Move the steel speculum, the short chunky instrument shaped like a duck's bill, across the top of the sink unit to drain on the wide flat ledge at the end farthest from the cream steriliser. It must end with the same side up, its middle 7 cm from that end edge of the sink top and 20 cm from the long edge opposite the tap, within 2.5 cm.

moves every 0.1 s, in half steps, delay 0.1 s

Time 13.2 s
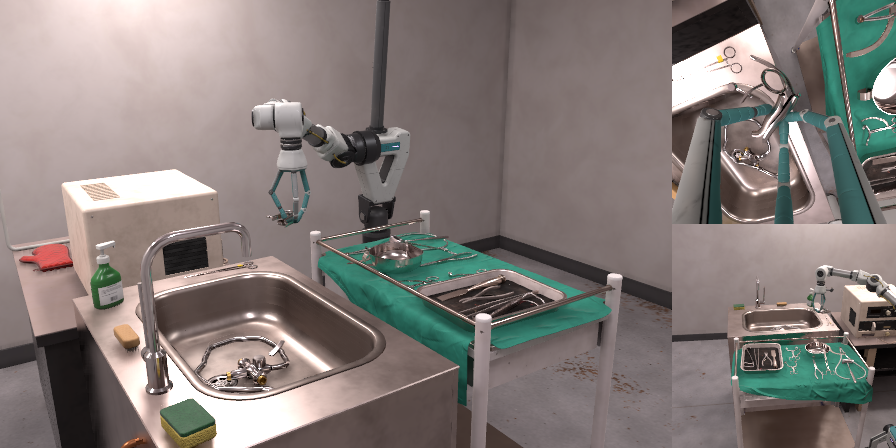C516 R469622676500600500595500467012t500474698i501504698m494504697e460559767

B498526504
B497539506
R516486515 B496549507
B495556508
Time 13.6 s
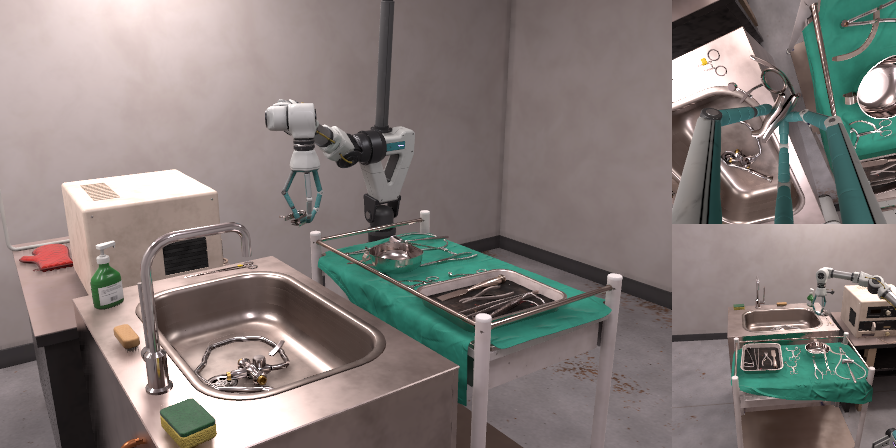C516 R485623684500600500595500469012t500474698i501504698m494504697e475557775

R506494512499502502500 B495560509
B495560510
B495558510
B496552509
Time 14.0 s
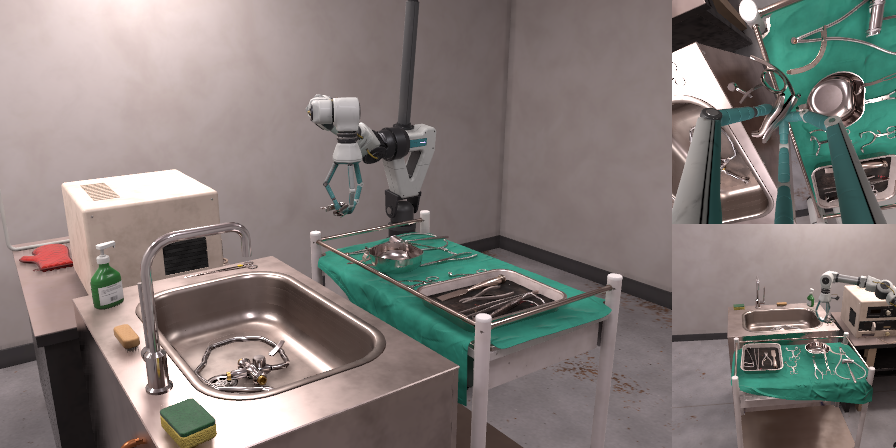C516 R515621699499600500596501471012t500474698i501504698m494504697e500558788

B496544507
B497534505
B498523504
B500510502
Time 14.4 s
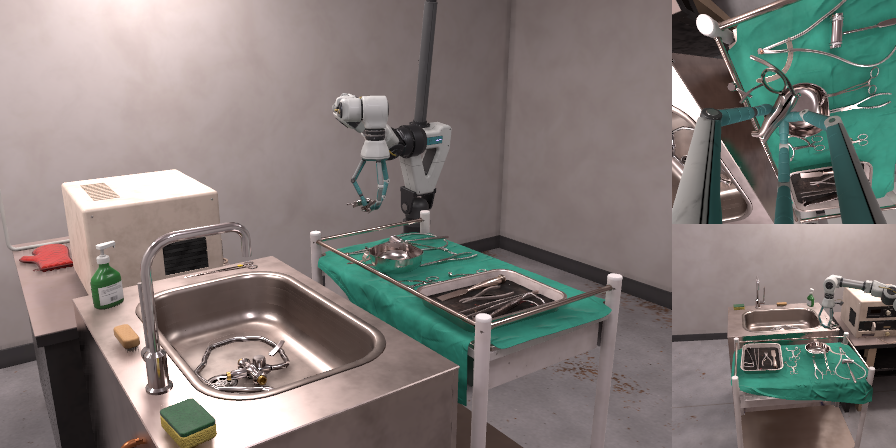C516 R530622708499600500596501473012t500474698i501504698m494504697e514559796

R494500498 B502502500
B505500499
R497498500 B508502498
B512504497
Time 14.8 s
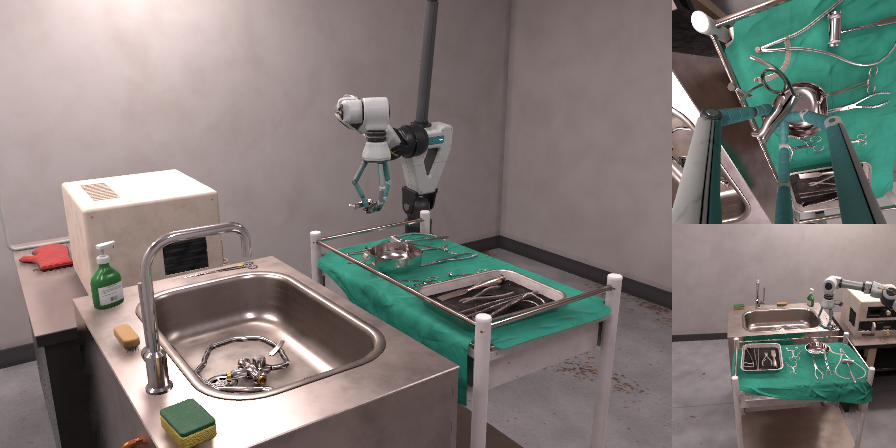C516 R529623705500600500596500472012t500474698i501504698m494504697e516560794

B516506496
B520507495
B524507494
B527507493
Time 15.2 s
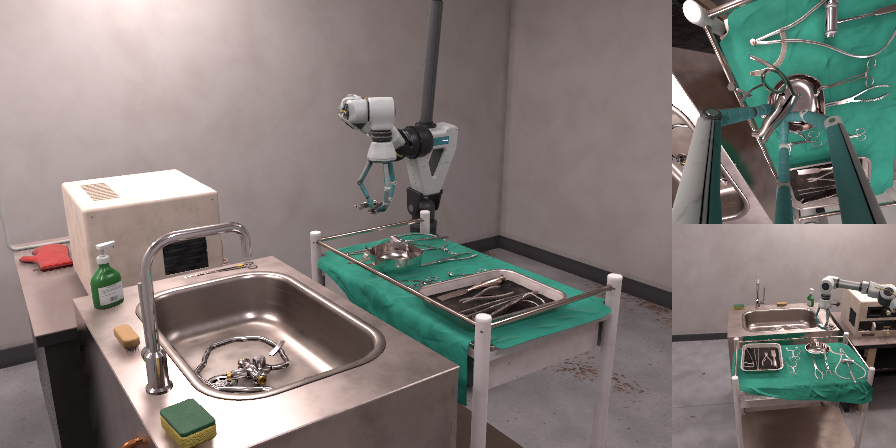C516 R535622700499600500596500471012t500474698i501504698m494504697e521558791

B530508493
B533509492
B537509491
B540510490
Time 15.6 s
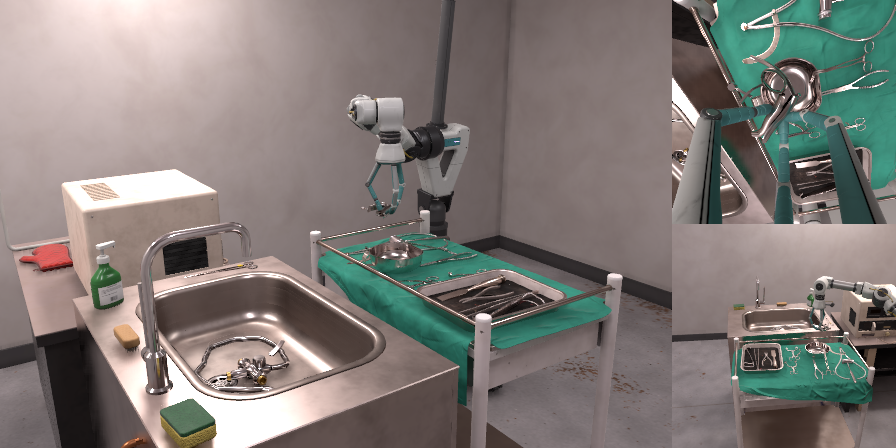C516 R541622692500600500595500469012t500474698i501504698m494504697e529559782

B543512490
B546513489
B549513488
B551514488
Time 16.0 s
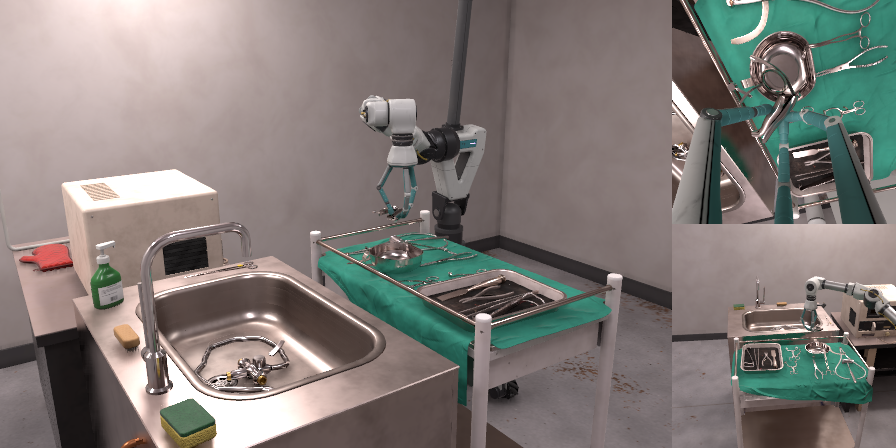C516 R549622680500600500594500466012t500474698i501504698m494504697e540559770

B554515487
B556515486
B559515486
B561516486
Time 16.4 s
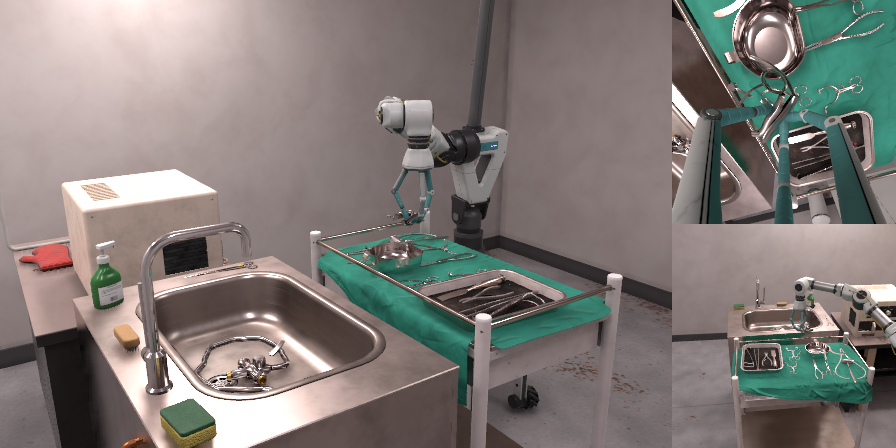C516 R558622665500600500592500462012t500474698i501504698m494504697e554559755

B563517485
B564517484
B566517484
B567518484
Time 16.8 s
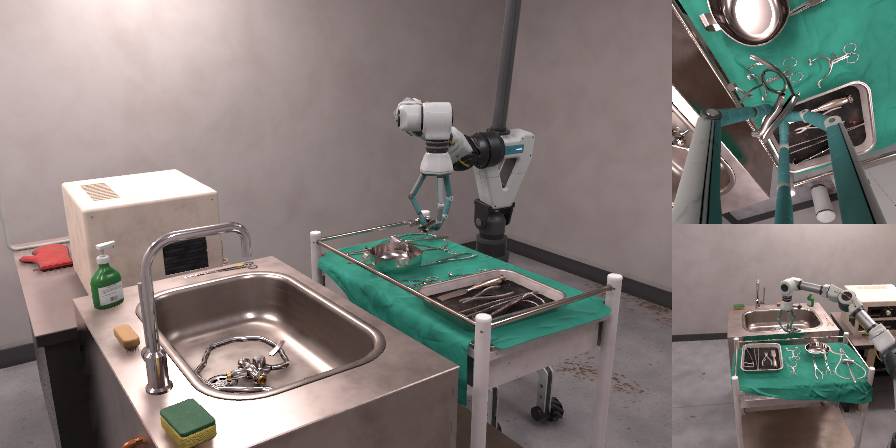C516 R569622644500600500590500457012t500474698i501504698m494504697e568559737

B569518484
B570519483
B571519483
B571519483
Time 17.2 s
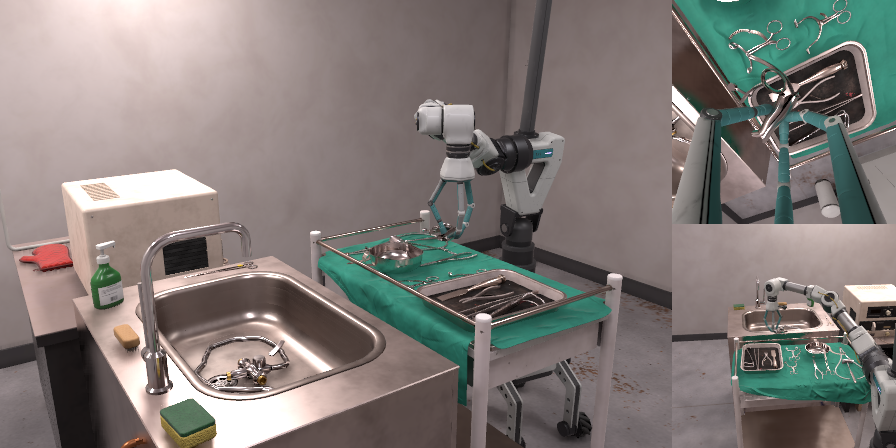C516 R579622624500600500588500452012t500474698i501504698m494504697e583559717

B572519483
B572519483
B572519482
B572519482
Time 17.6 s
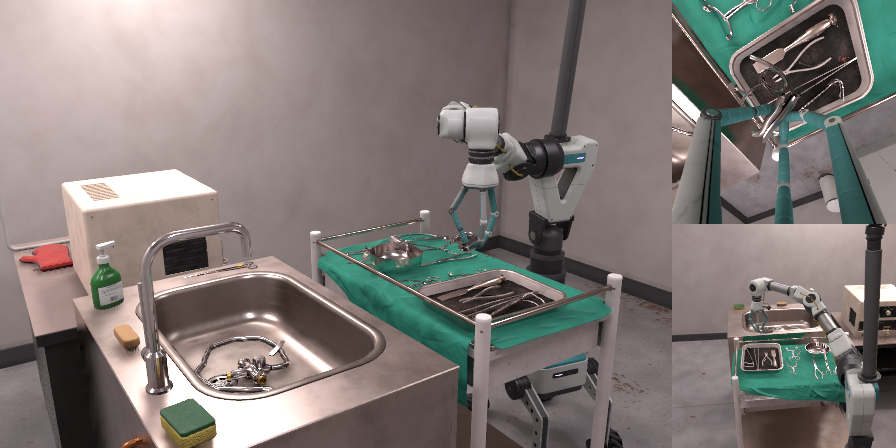C516 R588622602500600500585500447012t500474698i501504698m494504697e596559695

B572519483
B572519483
B571519483
B570518483
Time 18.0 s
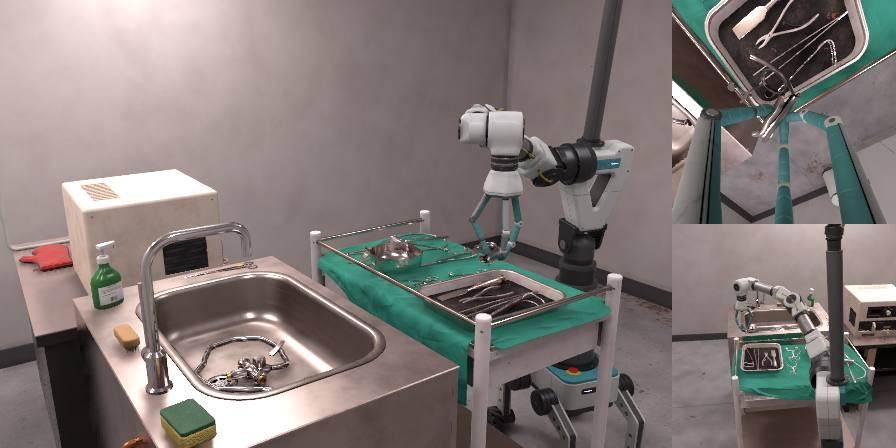C516 R595622583500600500582500443012t500474698i501504698m494504697e609559673

B569518484
B568518484
B566518484
B564517484
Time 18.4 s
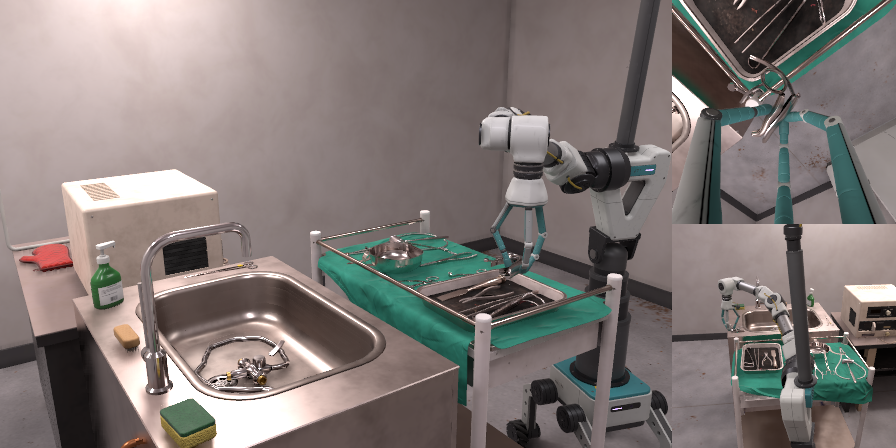C516 R602622560500600500579500439012t500474698i501504698m494504697e620559651

B563517485
B561516486
B559515486
B557515486
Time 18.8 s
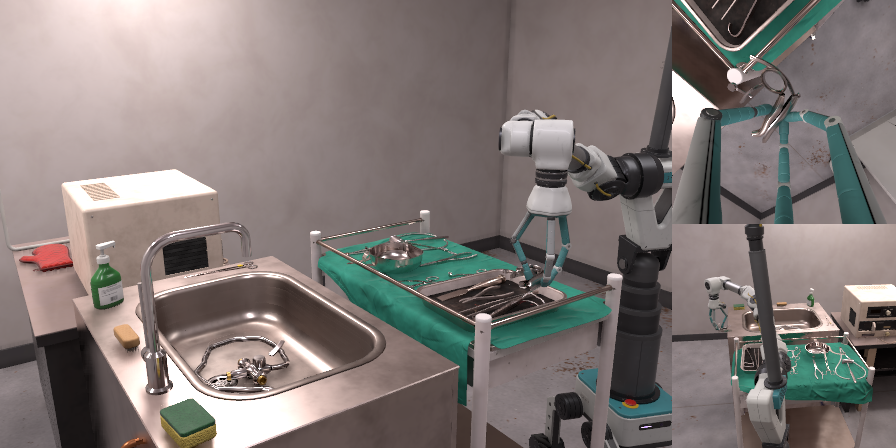C516 R606622543500600500577500436012t500474698i501504698m494504697e629559631

B554515487
B552514488
B549513488
B546513488
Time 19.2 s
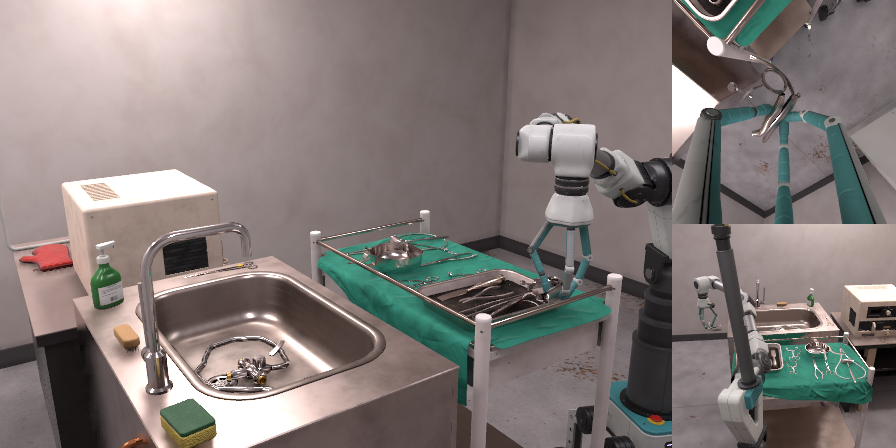C516 R610622525500600500574500433012t500474698i501504698m494504697e636559614

B543512489
B541511491
B537510492
B534509492
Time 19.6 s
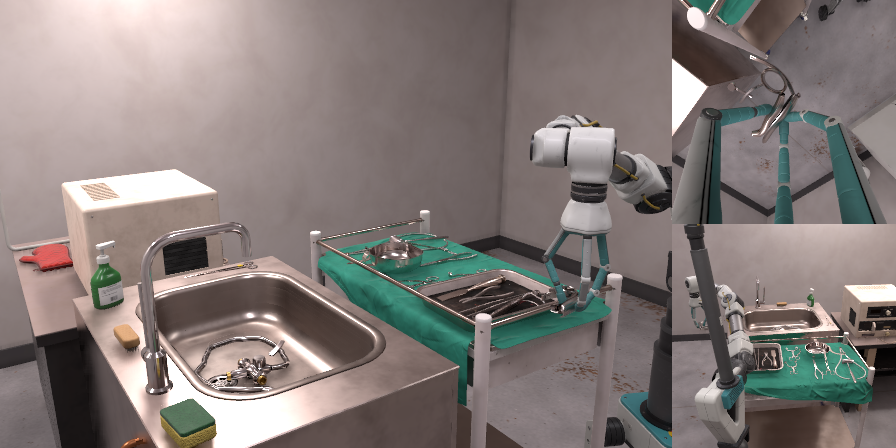C516 R612622513500600500572500431012t500474698i501504698m494504697e641559600

B530508492
B527507493
B524507494
B520506495
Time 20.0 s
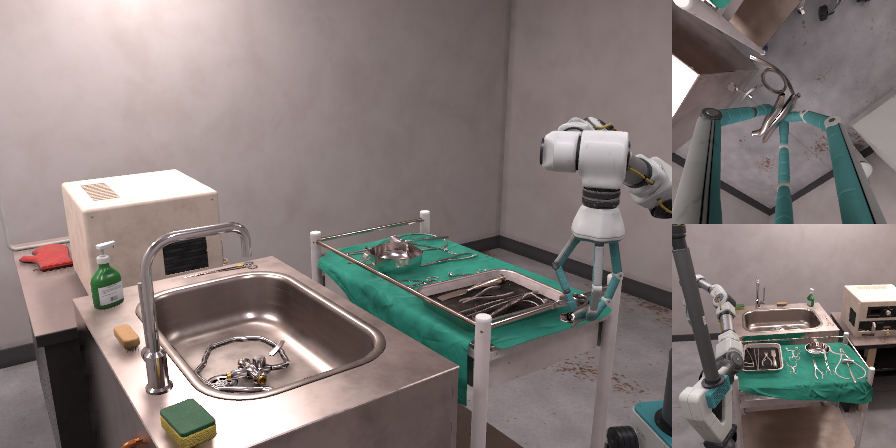C516 R613622504500600500570500429012t500474698i501504698m494504697e644559590

B516505496
B513503497
B510502498
B505501499
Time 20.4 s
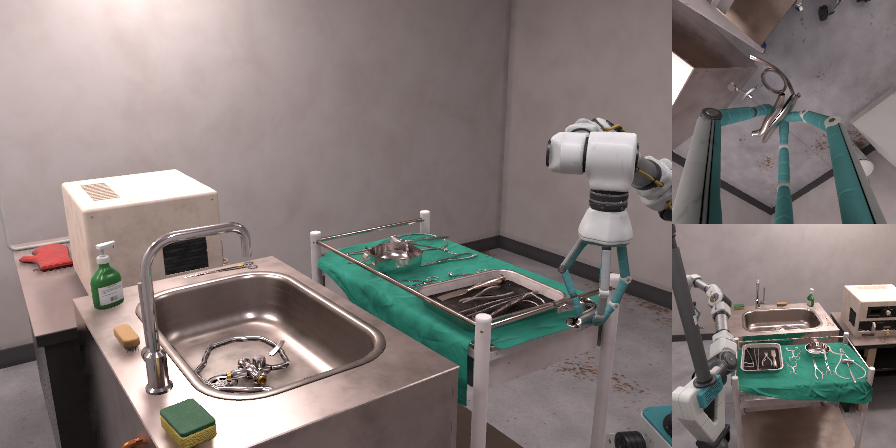C516 R614622500500600500570500428012t500474698i501504698m494504697e645559585

B502501499
B505500496
B513498489
B522496482
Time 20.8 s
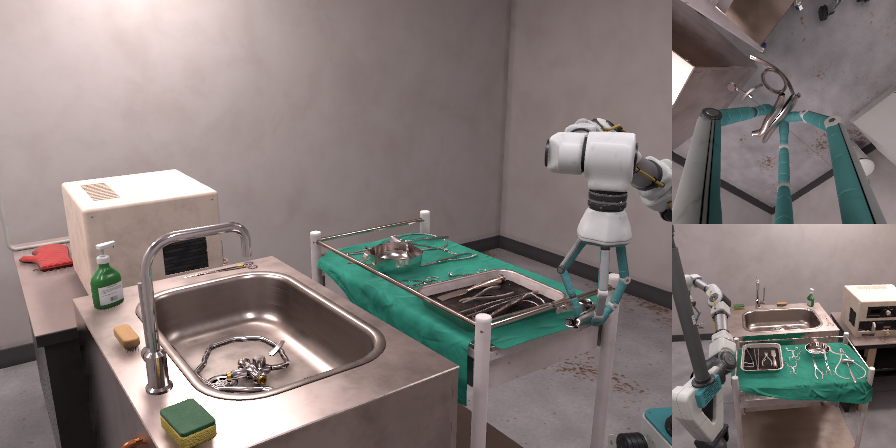C516 R611622500499600500569500427012t500474698i501504698m494504697e644559584

B530495475
B538494469
B545493463
B551491458
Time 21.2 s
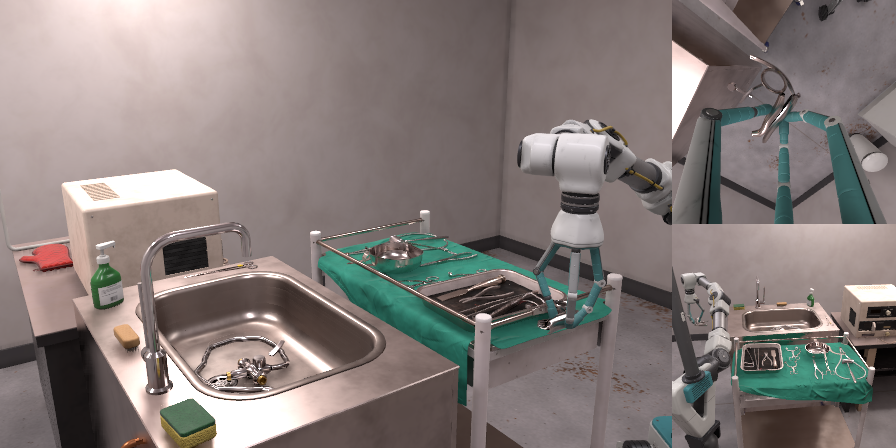C516 R596622499500600500562500421012t500474698i501504698m494504697e637559580

B557490454
B561489450
B564488447
B566487445
